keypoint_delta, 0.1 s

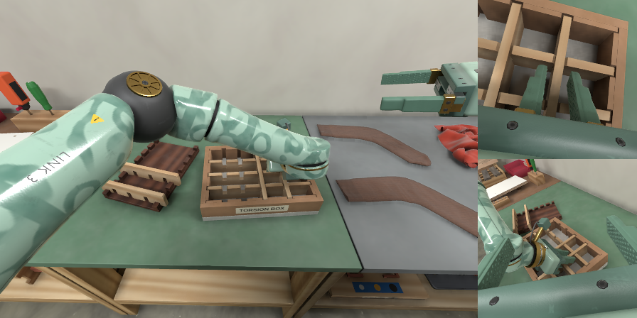R 275 161 360, -86 24 45, 47 1 88, 110. L 120 413 426, -4 74 67, 100 0 6, 26. Base. Head 11 43. Camera 1016, 0 68 73, 100 0 0

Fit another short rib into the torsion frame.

R500501500 L488464499507501497507501501 B500500500
